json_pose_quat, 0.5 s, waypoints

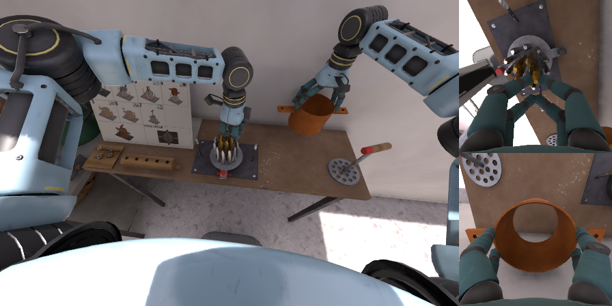R 593 -242 1006, 0 0 -100, -8 100 0, 112, tips 19 -67 129, 19 67 130, -19 67 130, -19 -67 130. L 462 35 961, 0 0 -100, 95 -30 0, 5, tips 18 11 131, 19 -10 131, -19 -5 130, -19 6 130. Base. Head 7 57. Camera 126 7 1368, 53 7 -85, 12 -99 0
{"right": {"position": [0.593, -0.242, 1.006], "rotation": [0.001, -0.041, 0.999, 0.001], "gripper": 0.112, "thumb": [0.019, -0.067, 0.129], "index": [0.019, 0.067, 0.130], "middle": [-0.019, 0.067, 0.130], "ring": [-0.019, -0.067, 0.130]}, "left": {"position": [0.462, 0.035, 0.961], "rotation": [0.001, -0.807, -0.590, 0.001], "gripper": 0.005, "thumb": [0.018, 0.011, 0.131], "index": [0.019, -0.010, 0.131], "middle": [-0.019, -0.005, 0.130], "ring": [-0.019, 0.006, 0.130]}, "base": [0.000, 0.000, 0.000], "head": [0.119, 1.002]}

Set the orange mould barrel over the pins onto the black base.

{"right": {"position": [0.592, -0.241, 1.010], "rotation": [0.002, -0.041, 0.999, 0.000], "gripper": 0.103, "thumb": [0.016, -0.031, 0.134], "index": [0.023, 0.008, 0.131], "middle": [-0.015, 0.014, 0.132], "ring": [-0.015, -0.008, 0.131]}, "left": {"position": [0.461, 0.035, 0.952], "rotation": [0.000, -0.807, -0.590, 0.000], "gripper": 0.000, "thumb": [0.018, 0.003, 0.129], "index": [0.019, 0.006, 0.124], "middle": [-0.019, 0.005, 0.125], "ring": [-0.019, -0.004, 0.125]}}
